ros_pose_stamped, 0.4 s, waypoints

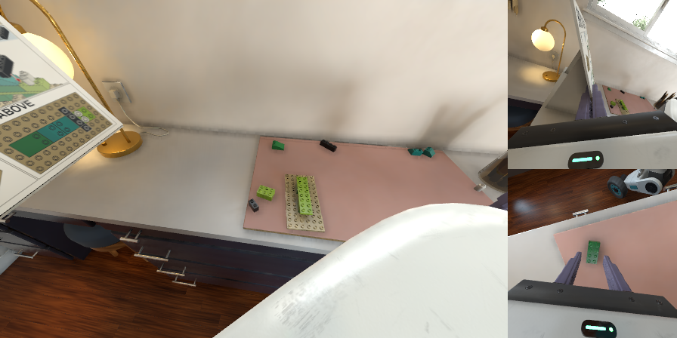R 13 -661 73, 0 0 -100, 87 48 0, 54. L 317 329 385, 66 -72 -22, -56 -66 50, 3. Base. Camera 140 -41 441, 61 -36 -71, -50 -86 0
right_pose: {position: {x: 0.0128, y: -0.6615, z: 0.0731}, orientation: {x: 0.508, y: 0.861, z: 0.000, w: 0.000}}
right_gripper: {position: 0.0537}
left_pose: {position: {x: 0.3168, y: 0.3291, z: 0.3848}, orientation: {x: 0.774, y: -0.114, z: 0.482, w: 0.396}}
left_gripper: {position: 0.0027}
base: {forward: 0.0000, left: 0.0000, turn_left: 0.000}

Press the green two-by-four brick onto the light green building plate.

right_pose: {position: {x: 0.0121, y: -0.6604, z: 0.0611}, orientation: {x: 0.509, y: 0.861, z: 0.001, w: 0.000}}
left_pose: {position: {x: 0.3167, y: 0.3290, z: 0.3861}, orientation: {x: 0.770, y: -0.113, z: 0.486, w: 0.398}}
left_gripper: {position: 0.0002}
